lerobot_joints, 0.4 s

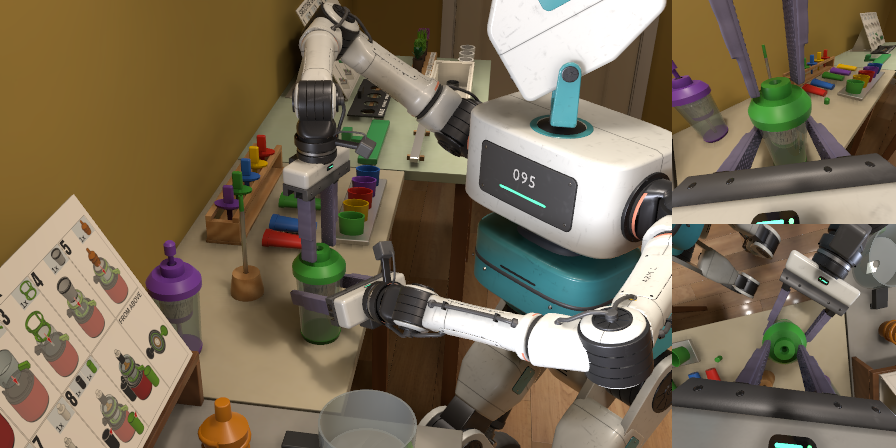R joints 136 36 -121 101 -55 84 121, 432 -183 941, 0 0 -100, 93 37 0, 50. L joints 85 22 -101 98 132 -13 128, 433 -187 854, 3 -94 -34, -100 -3 0, 78. Torso joints 214. Base. Camera 1133 820 1663, -52 -70 -49, -80 60 -1
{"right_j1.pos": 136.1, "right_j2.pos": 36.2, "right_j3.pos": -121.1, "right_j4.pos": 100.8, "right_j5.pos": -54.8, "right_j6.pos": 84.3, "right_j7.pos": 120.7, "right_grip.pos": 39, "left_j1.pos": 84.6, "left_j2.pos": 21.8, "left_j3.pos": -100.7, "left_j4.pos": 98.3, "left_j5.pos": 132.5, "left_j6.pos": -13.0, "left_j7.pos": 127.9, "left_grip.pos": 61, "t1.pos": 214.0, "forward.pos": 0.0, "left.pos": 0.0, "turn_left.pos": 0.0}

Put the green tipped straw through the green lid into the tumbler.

{"right_j1.pos": 139.5, "right_j2.pos": 39.9, "right_j3.pos": -120.7, "right_j4.pos": 95.1, "right_j5.pos": -53.8, "right_j6.pos": 92.2, "right_j7.pos": 116.7, "right_grip.pos": 26, "left_j1.pos": 84.5, "left_j2.pos": 21.7, "left_j3.pos": -100.7, "left_j4.pos": 98.2, "left_j5.pos": 132.5, "left_j6.pos": -13.0, "left_j7.pos": 127.9, "left_grip.pos": 56, "t1.pos": 213.9, "forward.pos": -0.2, "left.pos": 0.0, "turn_left.pos": 0.0}
